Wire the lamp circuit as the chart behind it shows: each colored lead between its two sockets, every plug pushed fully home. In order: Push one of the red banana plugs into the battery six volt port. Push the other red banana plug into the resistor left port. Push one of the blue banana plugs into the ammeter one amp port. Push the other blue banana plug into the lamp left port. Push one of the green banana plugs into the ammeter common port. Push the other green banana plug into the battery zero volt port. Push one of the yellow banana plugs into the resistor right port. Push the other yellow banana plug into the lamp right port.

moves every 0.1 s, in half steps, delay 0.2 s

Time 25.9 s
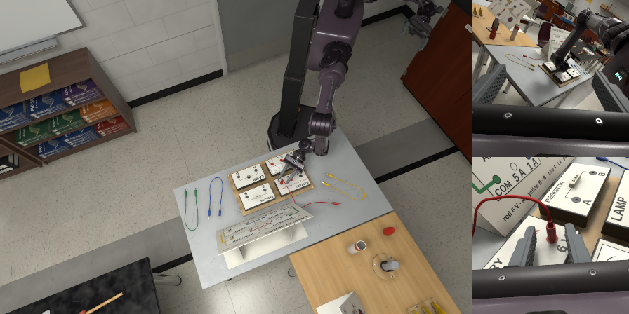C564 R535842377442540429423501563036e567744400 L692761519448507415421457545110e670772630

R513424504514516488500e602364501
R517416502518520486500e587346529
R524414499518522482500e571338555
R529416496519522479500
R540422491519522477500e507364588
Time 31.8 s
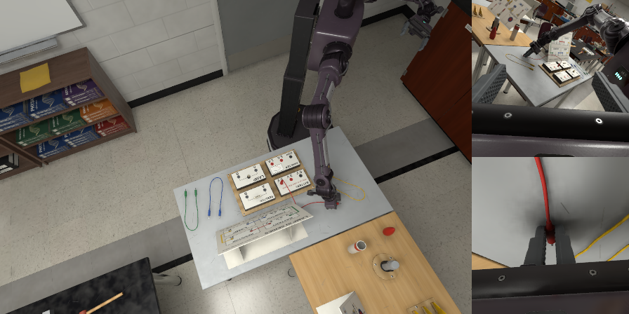C564 R600857349540591495513500599011e560733403 L692761519448507415421457544110e670772630

R473456543500482522500
R462452549502478526500
R456450545501476529500
R450452542499474530500
R442454536499474528500
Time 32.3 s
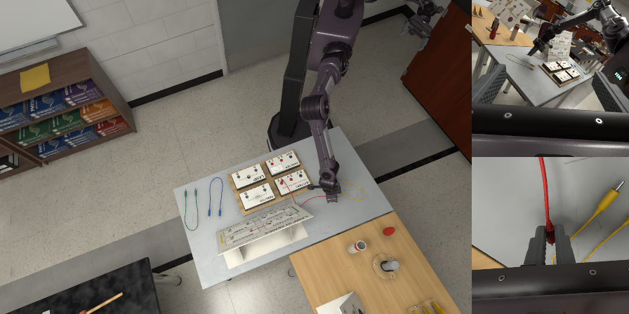C564 R593846358525597500499500600011e557719407 L692761520448507415421457545110e670772630

R438456532496476527500
R432458526494476528500
R431460522494476528500
R429462519494476528500
R427464515491476527500
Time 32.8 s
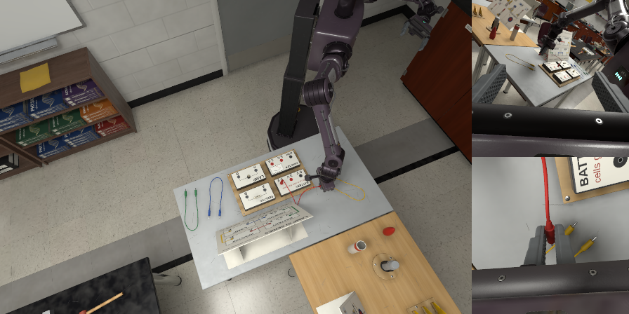C564 R575833367495600498473500596011e559704413 L692761519448507415421457545110e670772630

R423468513489476526500
R422472511489476526500
R420474507488476524500
R420476503486476525500
R422482502483476524500
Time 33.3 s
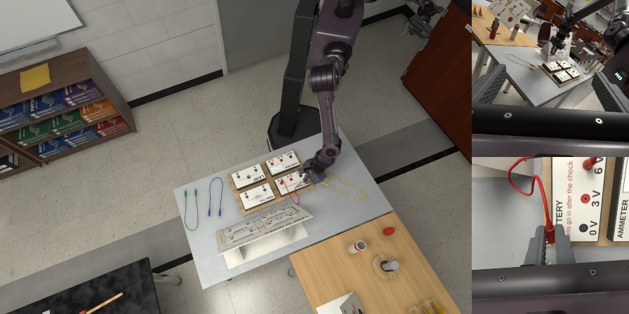C564 R556826370475596487453500588011e563694419 L692761519448507415421457545110e670772630

R424486501482476523500
R426488500482476523500
R428492499482476523500
R433498496481476519500
R435502495480476517500
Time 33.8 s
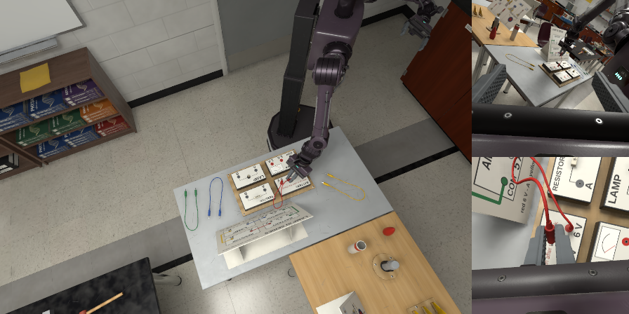C564 R536822369460585465434500575011e565692420 L692761520448507415421457545110e670772630

R438504494478476518500
R444510495478474518500
R451516496477474516500
R457520495476476515500
R463524494474476516500
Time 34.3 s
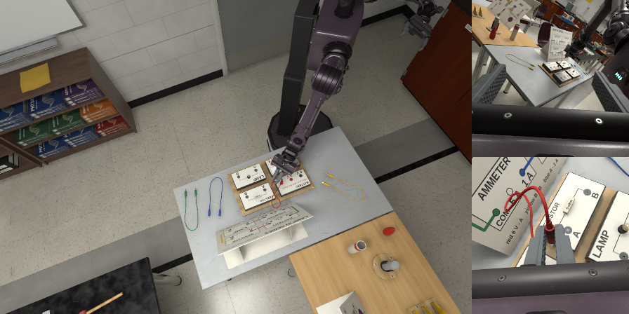C564 R519824368458568440418500557011e564701413 L692761520448507415421457545110e670772630

R471530497473476514500
R479534498474476511500
R487536500476478510500
R493528504483484506500
R497512504
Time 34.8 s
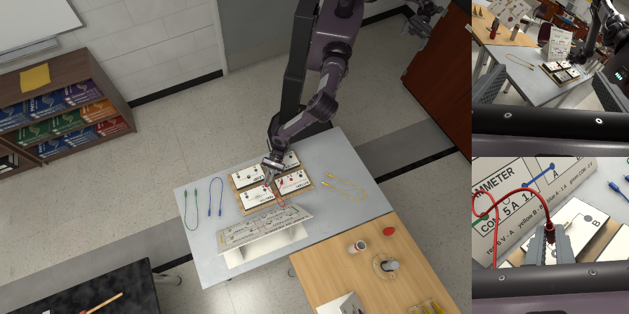C564 R511832366467546418407499537011e563730402 L692761519448507415421457544110e670772630

R499500503497498499500
hold
hold
hold
hold
